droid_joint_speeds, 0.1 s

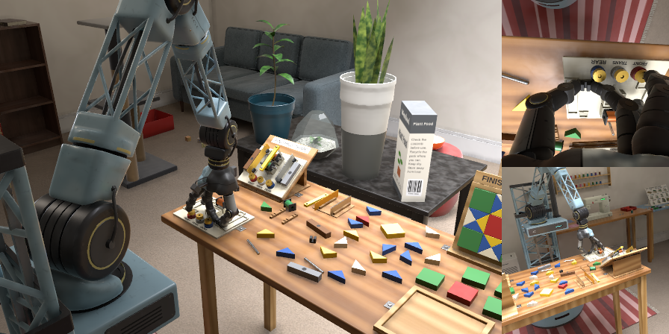R joints -19 34 4 120 3 25 -70, 571 228 36, 0 6 -100, -1 100 6, 15, tips 0 -20 176, 30 106 170, 0 18 178, -30 106 170. Torso joints 434. Base. Camera -212 -713 754, 64 65 -41, 71 -71 -2

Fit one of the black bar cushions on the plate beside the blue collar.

[0.00, 0.00, 0.00, 0.00, 0.00, 0.00, 0.00, 0.89, 0.000, 0.000, 0.000, 0.000, 0.000, 0.000, 0.000, 0.000, 0.000, 0.000, 0.000, 0.000, 0.000, 0.000, 0.000, 0.00]
